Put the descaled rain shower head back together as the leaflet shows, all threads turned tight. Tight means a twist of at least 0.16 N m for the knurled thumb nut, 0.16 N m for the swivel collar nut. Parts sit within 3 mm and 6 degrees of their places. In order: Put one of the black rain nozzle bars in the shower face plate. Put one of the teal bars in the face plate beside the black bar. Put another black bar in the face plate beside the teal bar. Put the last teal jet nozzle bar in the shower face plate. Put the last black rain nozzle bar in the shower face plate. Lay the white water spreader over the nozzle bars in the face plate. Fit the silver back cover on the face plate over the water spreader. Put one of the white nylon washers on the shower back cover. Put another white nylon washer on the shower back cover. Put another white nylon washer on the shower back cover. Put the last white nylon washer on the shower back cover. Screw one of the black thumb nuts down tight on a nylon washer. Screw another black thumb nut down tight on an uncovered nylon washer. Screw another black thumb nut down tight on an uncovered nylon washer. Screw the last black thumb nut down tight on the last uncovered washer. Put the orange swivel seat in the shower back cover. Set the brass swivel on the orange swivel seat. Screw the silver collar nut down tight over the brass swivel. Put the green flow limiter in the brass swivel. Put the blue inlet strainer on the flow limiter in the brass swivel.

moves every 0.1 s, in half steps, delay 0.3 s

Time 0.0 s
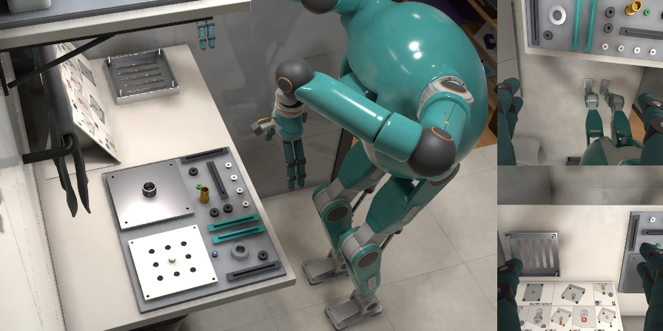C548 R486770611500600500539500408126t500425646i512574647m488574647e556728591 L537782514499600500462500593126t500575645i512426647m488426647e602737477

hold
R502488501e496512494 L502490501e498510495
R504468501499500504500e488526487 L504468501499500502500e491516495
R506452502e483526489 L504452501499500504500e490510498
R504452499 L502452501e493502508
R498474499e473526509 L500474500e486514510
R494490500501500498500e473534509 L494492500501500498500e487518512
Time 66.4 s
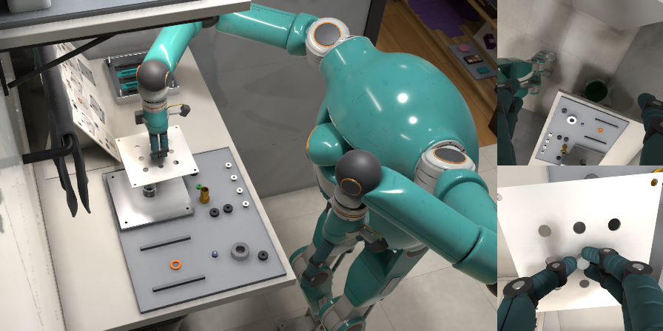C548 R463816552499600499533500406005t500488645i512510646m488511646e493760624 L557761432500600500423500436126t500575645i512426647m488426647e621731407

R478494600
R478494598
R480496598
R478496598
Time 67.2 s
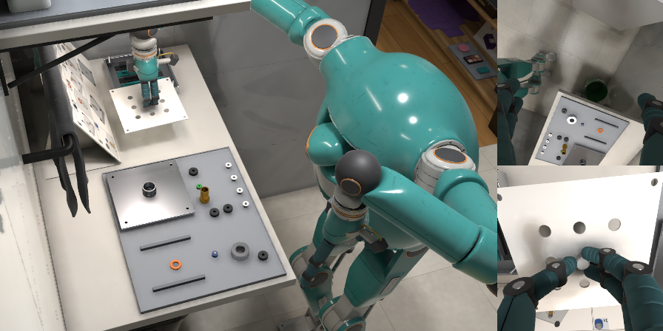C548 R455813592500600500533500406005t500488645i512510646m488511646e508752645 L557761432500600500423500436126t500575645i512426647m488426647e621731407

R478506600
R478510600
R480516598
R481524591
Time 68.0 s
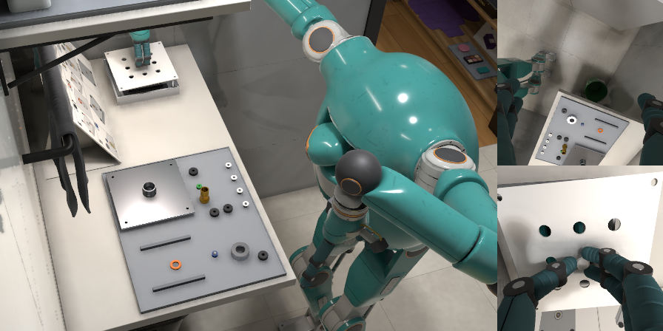C548 R445818637500600499533499406005t500488645i512510646m488511646e517749653 L557761432500600500423500436126t500575645i512426647m488426647e621731407

R500500500
hold
R500500500
R500504500498502501500
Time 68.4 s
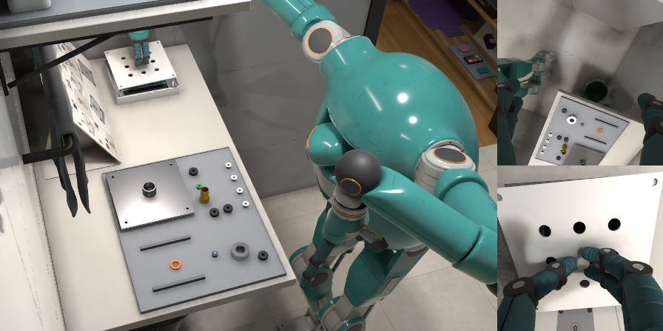C548 R444822641500600500533500406005t500488645i512509646m488511646e517750653 L557761432500600500423500436126t500575645i512426647m488426647e621731407

R500508500497504499500
R500508500497506499500
R500510500496506500500
R500508500
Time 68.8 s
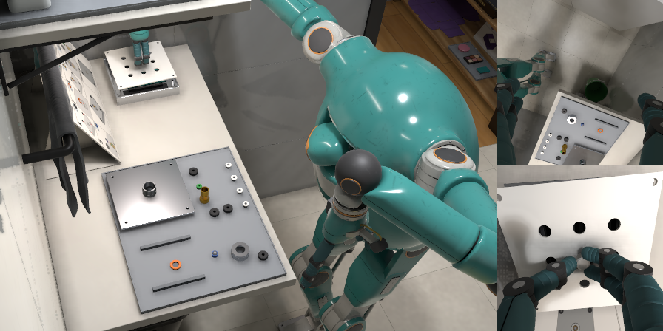C548 R444823641500600499533499405005t500488645i512509646m488511646e517750653 L557761432500600500423500436126t500575645i512426647m488426647e621731407

R500510500
R500510500
R500510500
R500508500
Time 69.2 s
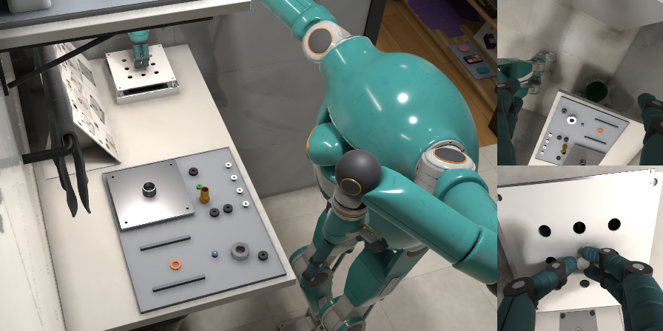C548 R444825641500600497529497404005t500488645i512509646m488511646e517751653 L557761432500600500423500436126t500575645i512426647m488426647e621731407

R500510500
R500510500
R500510500
R500510500
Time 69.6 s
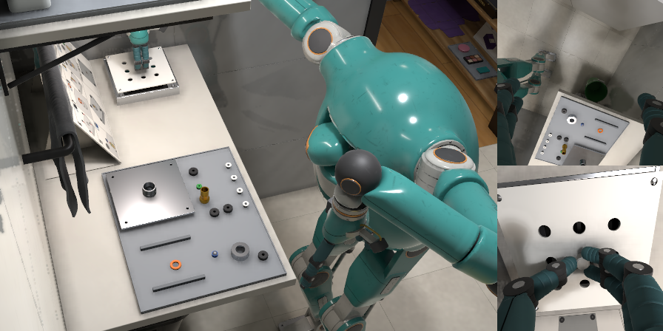C548 R444827641500600497529497404005t500488645i512509646m488511646e516752653 L557761432500600500423500436126t500575645i512426647m488426647e621731407

R500510500
R500510500
R500508500
hold
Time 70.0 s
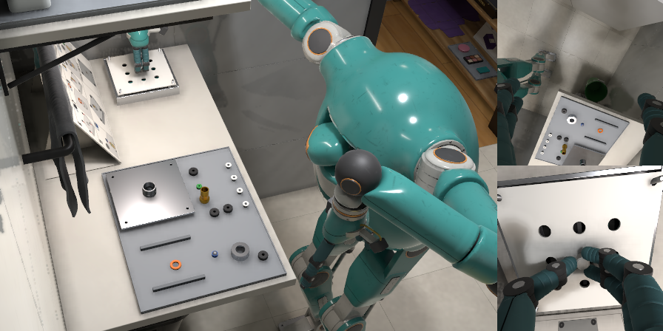C548 R444829641500600497529497404005t500488645i512509646m488511646e516753652 L557761432500600500423500436126t500575645i512426647m488426647e621731407

hold
hold
R500500500t500505498i500497499m500496499
Rt500501500i500499500m500499500
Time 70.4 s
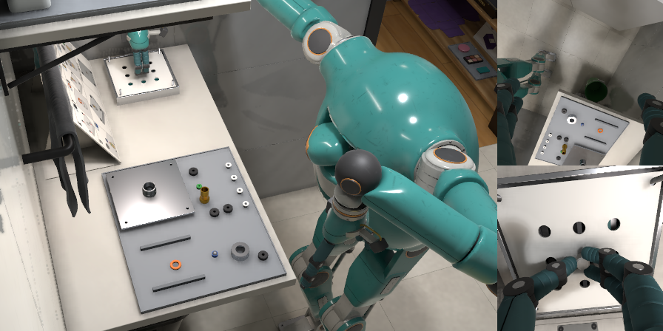C548 R444831641500600497529497404005t500488645i512509646m488511646e516753652 L557761432500600500423500436126t500575645i512426647m488426647e621731407

Rt500498500i500501500m500501500
R502498499t500497500i500503500m500503500
R500488500t500496500i500504500m500504500
R500474496t500492500i500510500m500508500
R504464471t500485500i500517500m500516500
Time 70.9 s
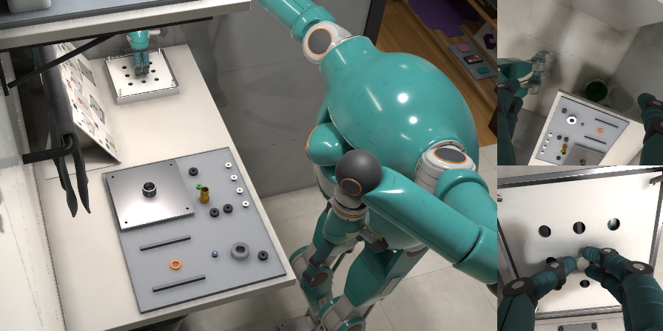C548 R444831641500600497529497404008t500487645i512511647m488513647e516753652 L557761432500600500423500436126t500575645i512426647m488426647e621731407

R509464439t500487500i500515500
R515472411t500491500m500509500
R517480393502498499500
R518486384e481500484
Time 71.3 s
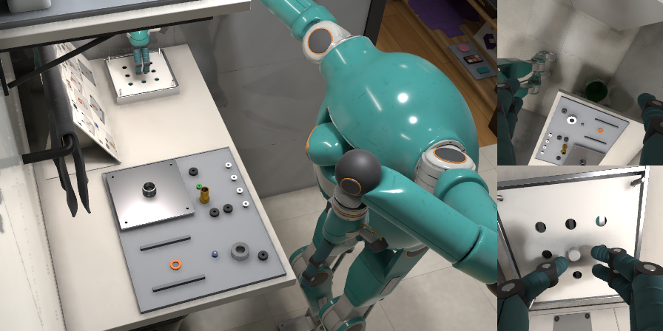C548 R445825637500600497529497404031t500475645i512523647m488524647e517751653 L557761432500600500423500436126t500575645i512426647m488426647e621731407

R516488385
R517490387500500500500
R518494384500498500500
R517494387
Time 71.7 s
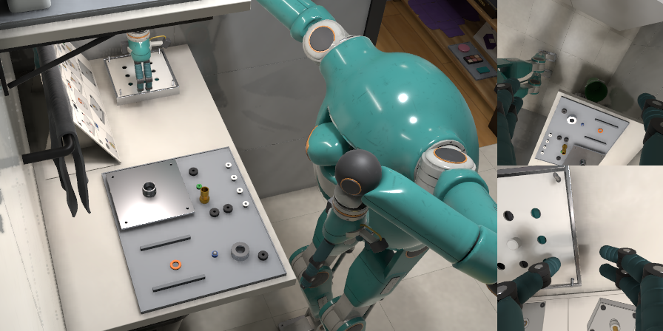C548 R449821614500600498530498405043t500469645i512530647m488530647e514750651 L557761432500600500423500436126t500575645i512426647m488426647e621731407

R518496384500498500500
R518498386
R518498384
R518498384500500500500e452518431
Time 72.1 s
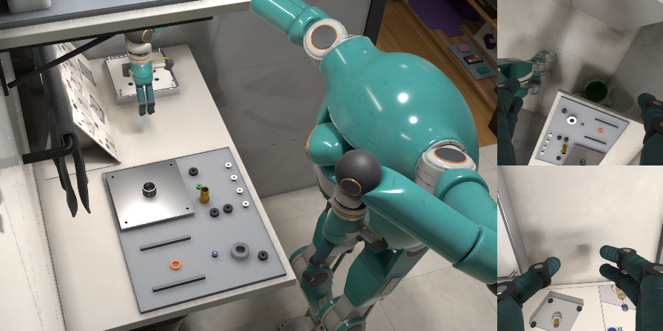C548 R452819589500600498531498405044t500469645i512530647m488530647e507754644 L557761432500600500423500436126t500575645i512426647m488426647e621731407

R518500384e454514424
R517502387503498501500
R517502388
R519508388
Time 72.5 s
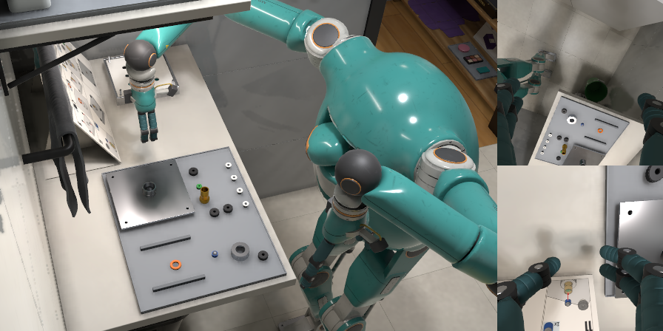C548 R456819564500600499531499405044t500469645i512530647m488530647e497759631 L557761432500600500423500436126t500575645i512426647m488426647e621731407

R517514393
R513520416500498500500
R508522443
R504516471
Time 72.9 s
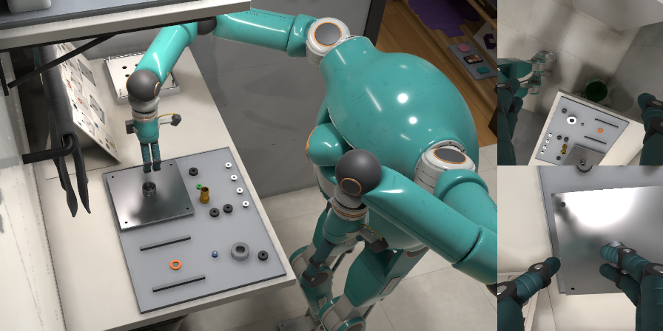C548 R461821537500600500532500405044t500469645i512530647m488530647e487764607 L557761432500600500423500436126t500575645i512426647m488426647e621731407

R501506491
hold
hold
R498516501
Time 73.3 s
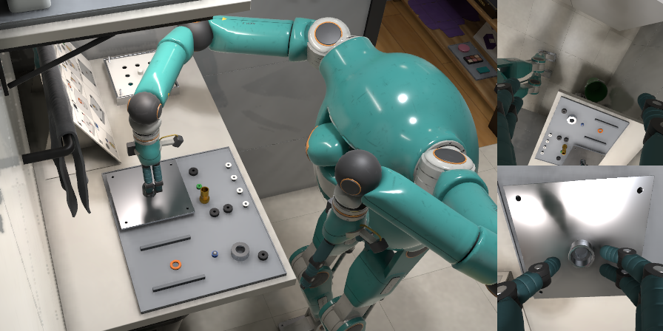C548 R462824529500600500533500405044t500469645i512530647m488530647e486766600 L557761432500600500423500436126t500575645i512426647m488426647e621731407

R498530501
R500536500
R499528498
R498516501
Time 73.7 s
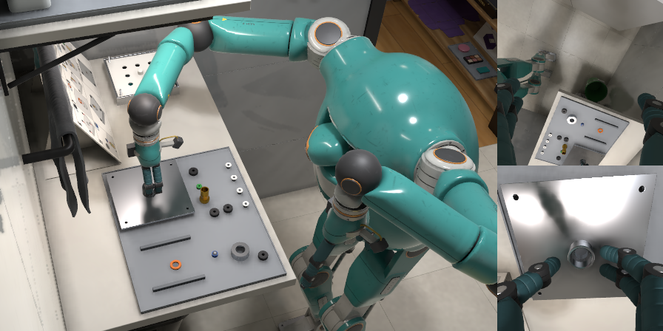C548 R462826529500600500533500406044t500469645i512530647m488530647e486767600 L557761432500600500423500436126t500575645i512426647m488426647e621731407

hold
R500500500
hold
Rt500504500i500495500m500496500
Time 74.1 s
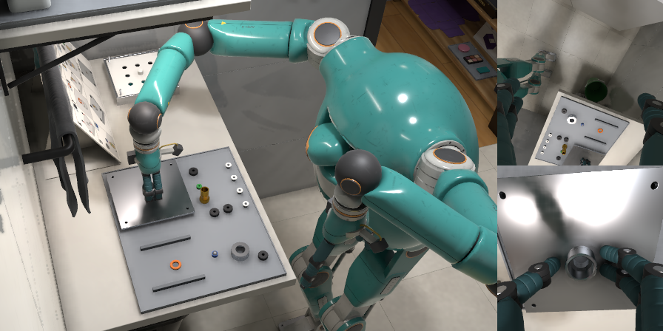C548 R461831529500600500533500406044t500469645i512530647m488530647e486770600 L557761432500600500423500436126t500575645i512426647m488426647e621732407

R500500500t500505500m500495500
Rt500505500i500495500m500495500
Rt500505500i500495500m500495500
Rt500505500i500495500m500495500
Rt500505500i500495500m500495500
Rt500499500i500495500m500498500
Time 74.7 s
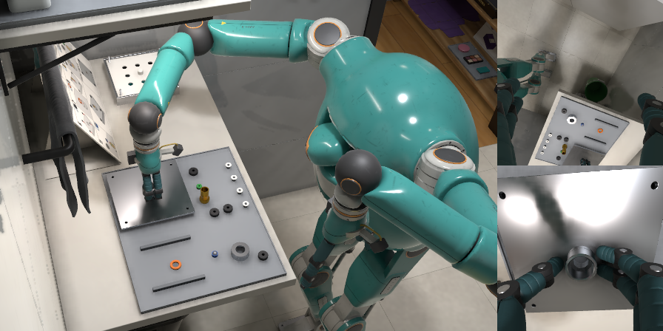C548 R462831529500600500533500406035t500474645i512525647m488526647e486770600 L557761432500600500423500436126t500575645i512426647m488426647e621731407

Rt500504499i500497499m500497499
Rt500512496i500492497m500491497
Rt500519493i500488495m500487495
R500498500t500514495i500491497m500490497
R500490500t500514495i500490497m500489497
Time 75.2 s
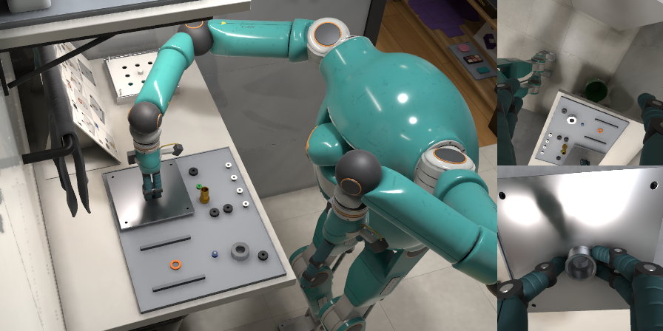C548 R462831529500600500533500406028t500476646i512520647m488522647e486770600 L557761432500600500423500436126t500575645i512426647m488426647e621731407

R501476502
R505452513t500515495
R511432528t500516494i500488496m500487496
R518432553t500518493i500486495m500485495
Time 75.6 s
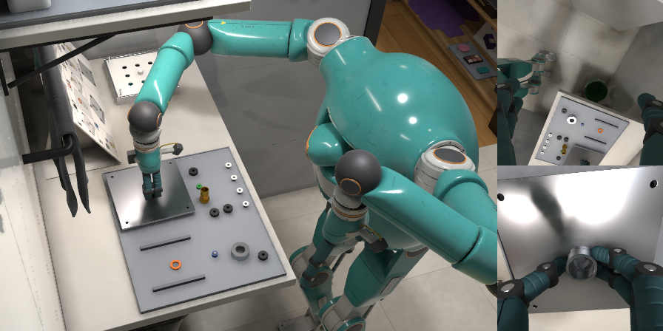C548 R462830529500600500533500406025t500478645i512520646m488521646e486770600 L557761432500600500423500436126t500575645i512426647m488426647e621732407

R520448576t500519493m500484495
R517464590
R510472595
R503482597
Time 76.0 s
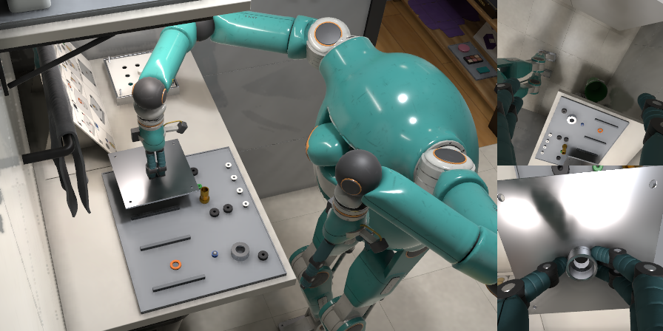C548 R464817538499600500533500406025t500479645i512520646m488521647e487763607 L557761432500600500423500436126t500575645i512426647m488426647e621731407

R497486600
R493492599
R488494599
R484498598
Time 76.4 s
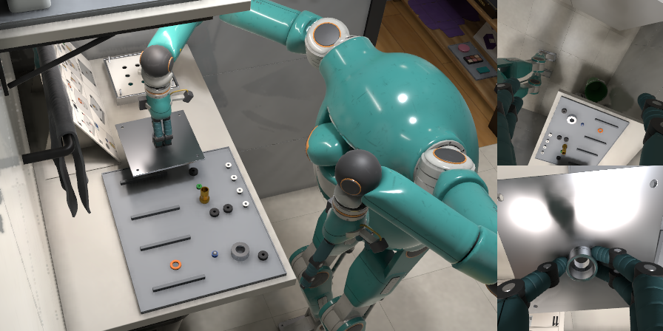C548 R466812558499600500533500406024t500479645i512520646m488521647e493758625 L557761432500600500423500436126t500575645i512426647m488426647e621731407

R480498600
R477500597
R474502595
R472504594
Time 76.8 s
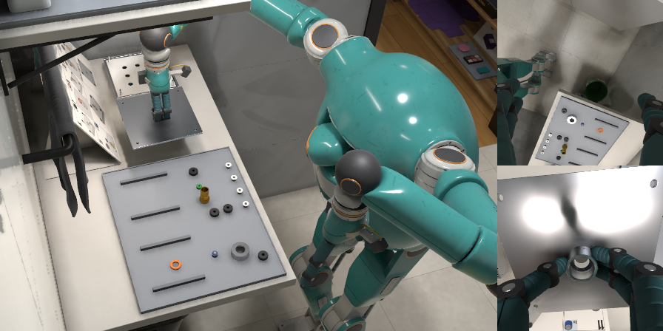C548 R463811580500600500533500406024t500479645i512520646m488521647e504753640 L557761432500600500423500436126t500575645i512426647m488426647e621732407

R471506597
R470508595
R470508595
R467508594500500500500
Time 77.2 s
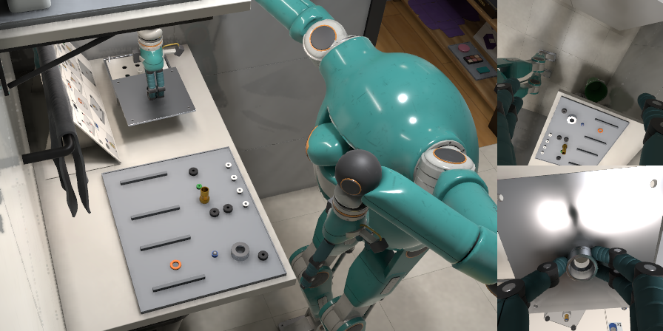C548 R457812600500600500533500406024t500479645i512520646m488521647e513749649 L557761432500600500423500436126t500575645i512426647m488426647e621731407

R467512594
R469516593
R472520590
R479524574
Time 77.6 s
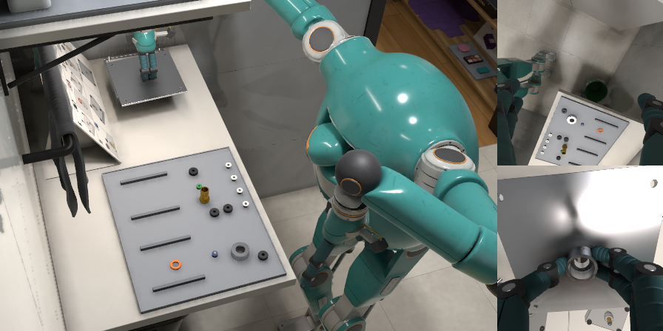C548 R450814621500600499533500406024t500479645i512520646m488521647e518747652 L557761432500600500423500436126t500575645i512426647m488426647e621731407

R486526553
R494518528
hold
hold
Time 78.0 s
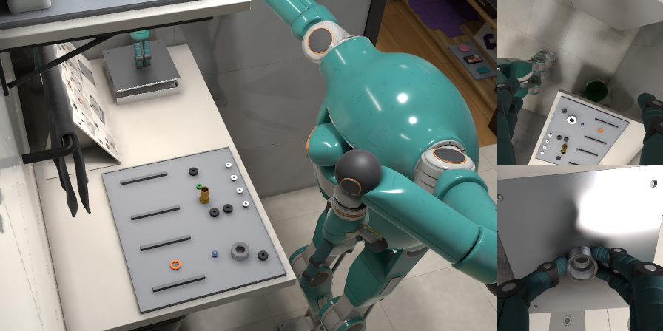C548 R445820639500600499533500406024t500479645i512520646m488521647e518749653 L557761432500600500423500436126t500575645i512426647m488426647e621732407

hold
hold
hold
R500500500
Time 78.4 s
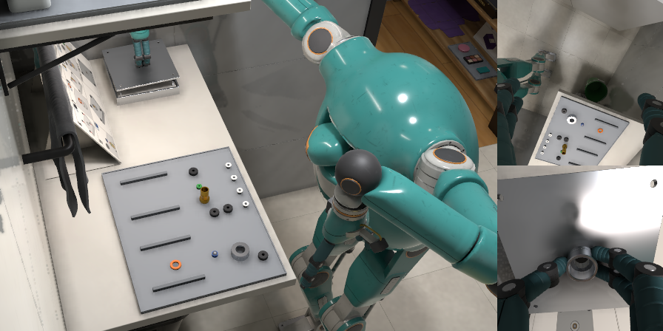C548 R445821641500600500533500406024t500479645i512520646m488521647e517750653 L557761432500600500423500436126t500575645i512426647m488426647e621731407

R500504500498502501500
R502508499498504501500
R503510501499504503500
R501510502499502503500
R501510502
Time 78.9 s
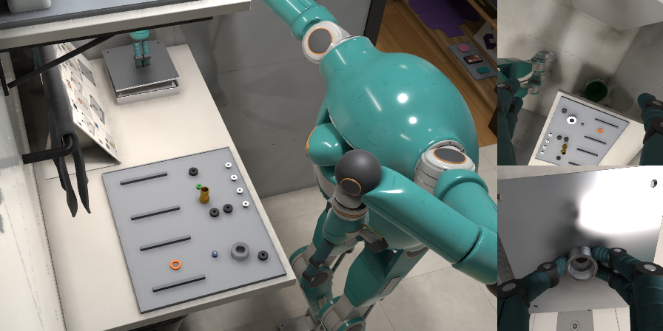C548 R445822641499600499532500405024t500479645i512520646m488521647e518750653 L557761432500600500423500436126t500575645i512426647m488426647e621731407

R500510500
R500510500
R500508500
R502508499
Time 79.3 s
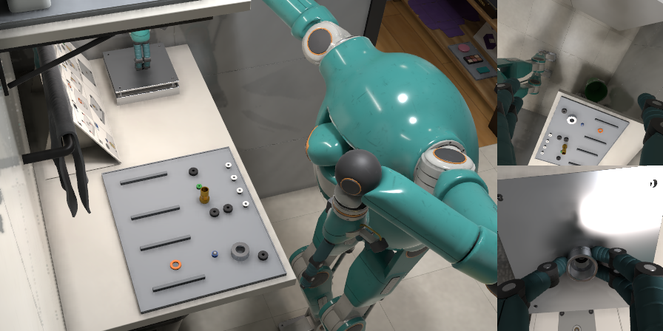C548 R445824641498600499531499405024t500479645i512520646m488521647e518750653 L557761432500600500423500436126t500575645i512426647m488426647e621731407

R501510497
R499510498
R500506500
hold
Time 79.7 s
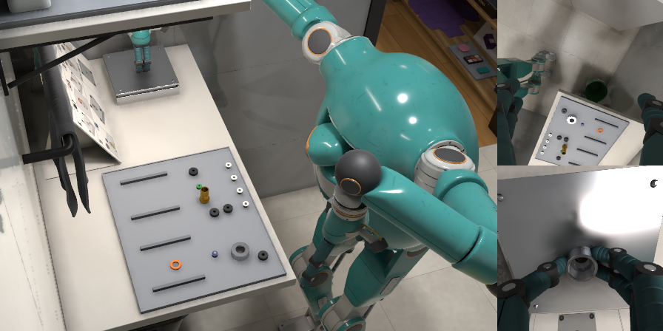C548 R445827641498600499531499405024t500479645i512520646m488521647e518751653 L557761432500600500423500436126t500575645i512426647m488426647e621731407

hold
R500498500
hold
R502500495
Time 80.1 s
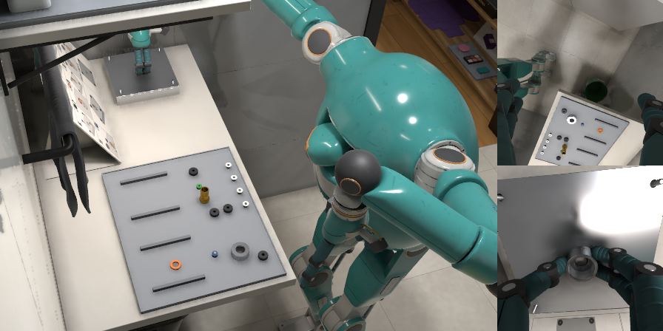C548 R445828641498600499531499405024t500479645i512520646m488521647e517751653 L557761432500600500423500436126t500575645i512426647m488426647e621731407

R506498487
R508498482
R511498479
R512498476
R512498476
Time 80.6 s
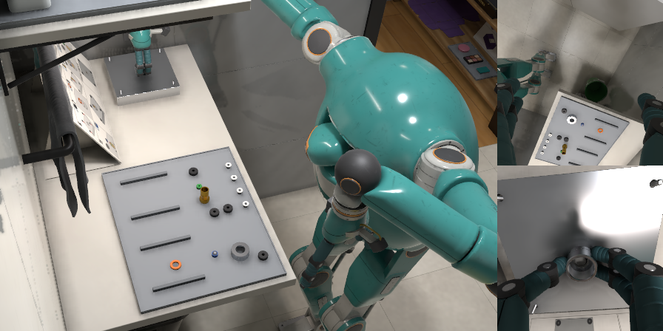C548 R445828640498600499531499405024t500479645i512519646m488521647e518751653 L557761432500600500423500436126t500575645i512426647m488426647e621731407

R510498477
R511498479
R511498479
R510498481
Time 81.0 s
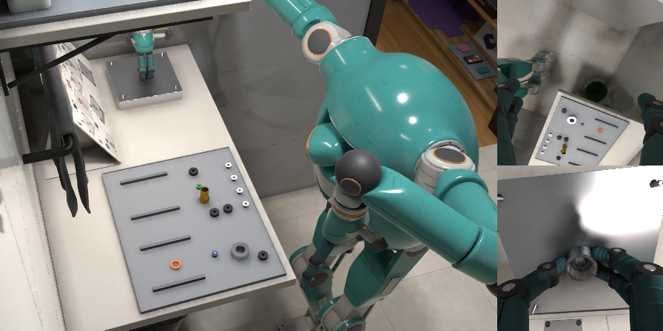C548 R448828635498600499531499405024t500479645i512520646m488521647e519750654 L557761432500600500423500436126t500575645i512426647m488426647e621731407

R507498485
hold
hold
hold
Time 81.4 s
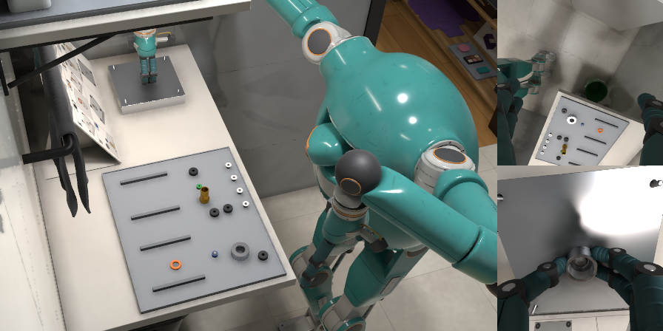C548 R450828631498600499531499405024t500479645i512520646m488521647e519749654 L557761432500600500423500436126t500575645i512426647m488426647e621731407

R500500500t500510497i500493498m500492497
Rt500499500i500499500m500499500
Rt500499500i500501500m500501500
R500496500t500498500i500503500m500503500
R500486500t500497500i500504500m500504500
R502472499t500493500i500509500m500508500
R508456493i500507500m500506500
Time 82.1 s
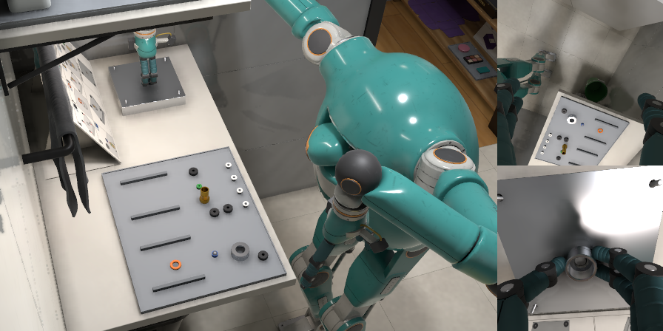C548 R450828630498600499531499405028t500476646i512521647m488523647e519749654 L557761432500600500423500436126t500575645i512426647m488426647e621731407

R514444482499500498500
R527444464501500497500
R536460454
R528494466
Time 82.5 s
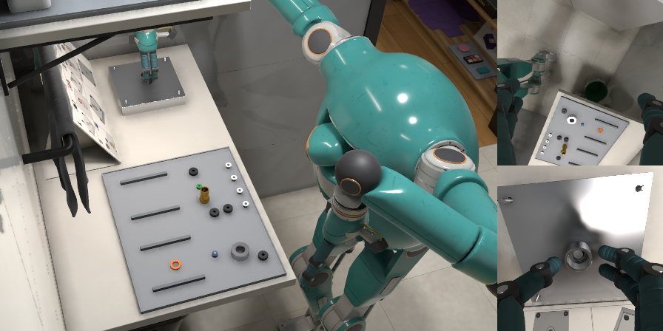C548 R451821629498600499531499405042t500470646i512529647m488529647e520747654 L557761432500600500423500436126t500575645i512426647m488426647e621732407

R513528484501500497500
R503528497
hold
R500500500
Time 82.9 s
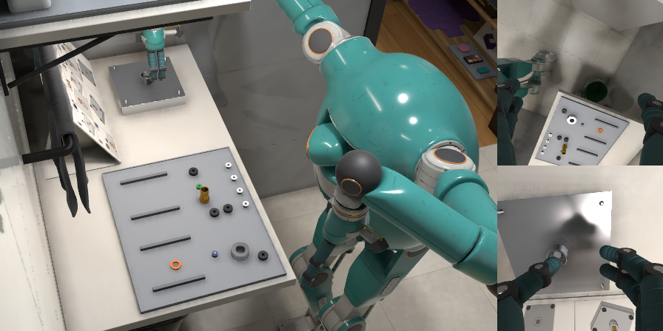C548 R457816622499600499531500405044t500469646i512530647m488530647e523743655 L557761432500600500423500436126t500575645i512426647m488426647e621731407

hold
Ri500501500
Rt500493502i500507502m500506502
Rt500479504i500521503m500520503
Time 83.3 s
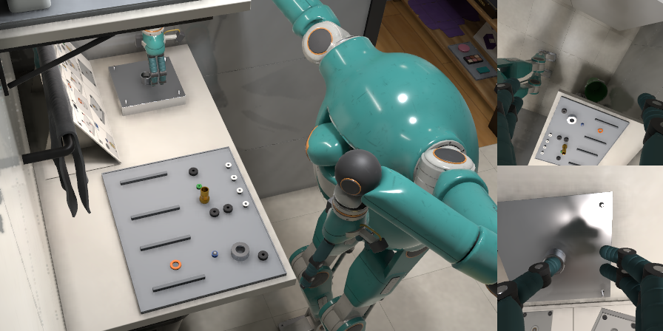C548 R457819621500600500531500405044t500469646i512530647m488530647e522744655 L557761432500600500423500436126t500575645i512426647m488426647e621731407

Rt500467502i500530502m500534501
R500500500t500465498i500535498m500535498
Rt500476496m500525496
Rt500487496i500514497
hold
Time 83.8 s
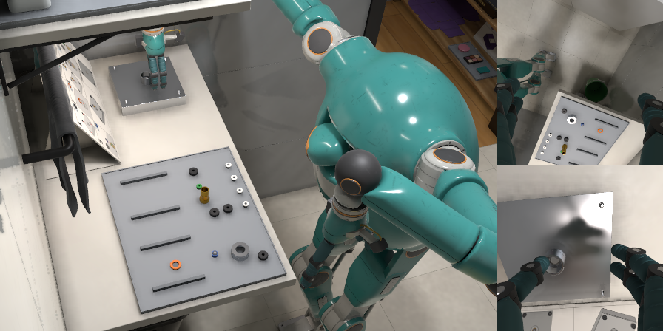C548 R457819621500600500531500405082t500449650i512549650m488549650e522744655 L557761432500600500423500436126t500575645i512426647m488426647e621731407

Rt500498499
R503498497500498500500t500505500i500497500m500496500
R514486482500488500500t500513500i500488500m500488500
R530476461500476500500t500512500m500488500
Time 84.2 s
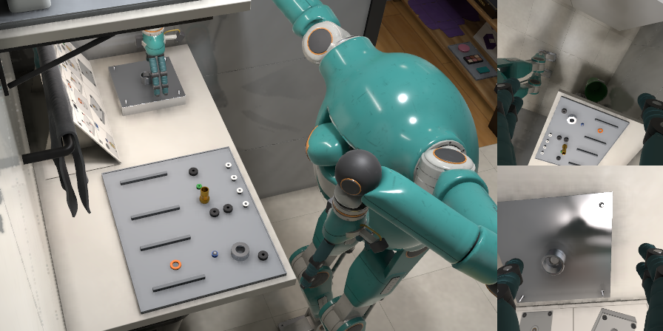C548 R457819621500600500531500405126t500425646i512573647m488573647e522744655 L557761432500600500423500436126t500575645i512426647m488426647e621731407

R550480436500466500500t500510500i500490499m500489500
R565490417500462500500t500507500i500490499m500489500
R572500408499458498500t500505500i500490500m500489500
R572506408499458498500t500505500i500489500m500489500
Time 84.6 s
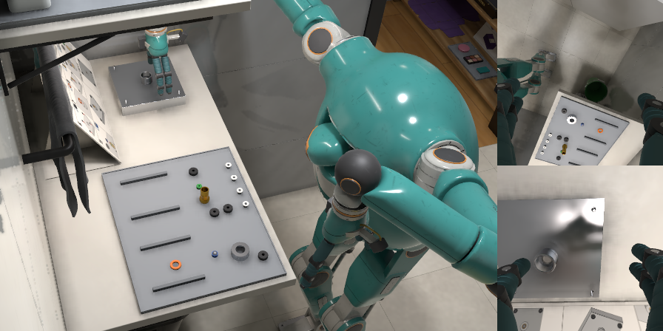C548 R460816617500600500539500408110t500436646i512563647m488563647e523743655 L557761432500600500423500436126t500575645i512426647m488426647e621731407

R571512411499458498500t500506500i500488498m500489497e476510488
R570514409498458501500t500507499i500489494m500489492
R569516407498458501500t500508500i500487488m500487487
R573522410499458498500t500509497i500488486m500488487
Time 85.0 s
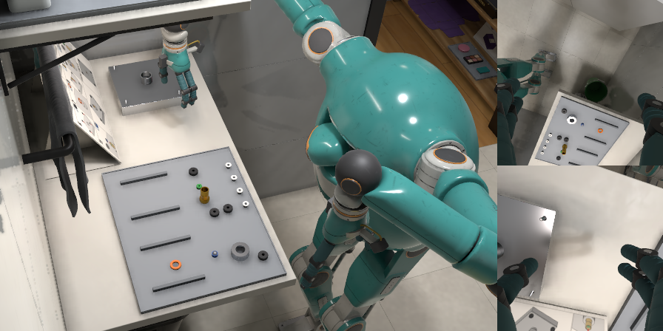C548 R475816599500600500565500424090t500444646i512551647m488550647e522743655 L557761432500600500423500436126t500575645i512426647m488426647e621731407

R571524411499458498500t500509494i500489490m500489491
R569526412499456498500t500509491i500490495m500490496
R567532412499456498500t500512488i500491499m500490499
R565536417500460500500t500511490i500489500m500490500
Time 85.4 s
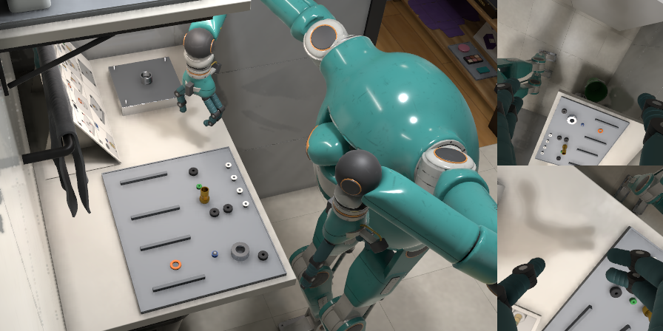C548 R492820577500600500587500451060t500455644i512532633m488531633e510751647 L557761432500600500423500436126t500575645i512426647m488426647e621731407

R551540438500468500500t500509493i500495500m500495500
R534536459500478500500t500506498i500495500m500496500
R516522481499490498500t500505500
R504508494t500505500
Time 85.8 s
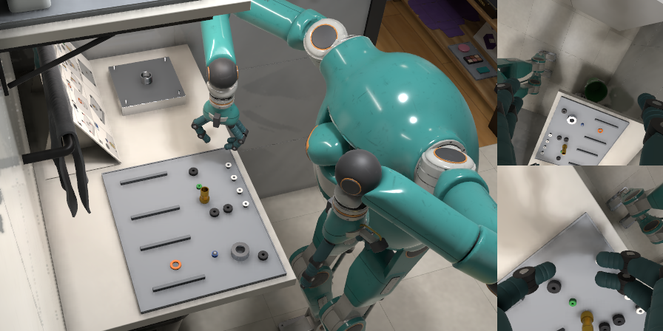C548 R505826561500600500597500477037t500468632i512522631m488521631e499762635 L557761432500600500423500436126t500575645i512426647m488426647e621731407

Rt500507500
Rt500506500
R500504500t500503500
R498516501t500502499i500497499m500497499
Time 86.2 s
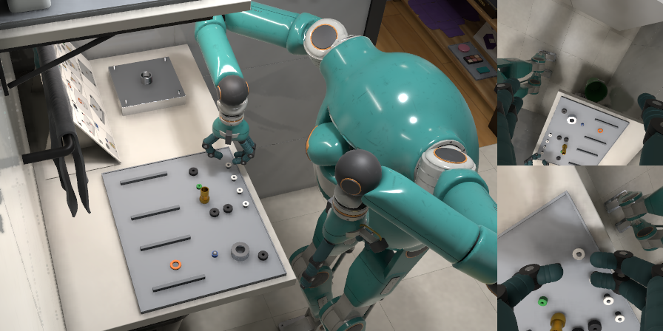C548 R510831555501600500599499487025t500475630i512518631m488517631e495768628 L557761432500600500423500436126t500575645i512426647m488426647e621731407

R496528501t500502500i500499500m500499500e501508502
R496532501498498501500t500502499i500498499m500498499
R498528501t500501500i500501500m500501500
R500518500
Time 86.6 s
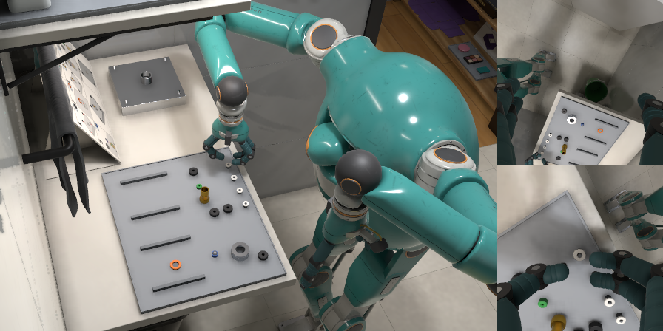C548 R509832555501600500599499487019t500480630i512517631m488517630e495769628 L557761432500600500423500436126t500575645i512426647m488426647e621731407

hold
hold
hold
Rt500505500i500495500m500496500
